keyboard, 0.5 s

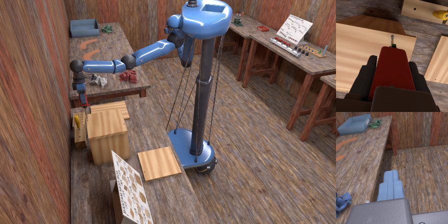R -14 830 2487, -43 27 86, 90 0 44, 0. L -514 870 1296, -1 100 -1, -32 1 95, 46. Base. Camera 1300, 1 60 80, 100 -2 0

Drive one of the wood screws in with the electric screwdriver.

L> f2 x10
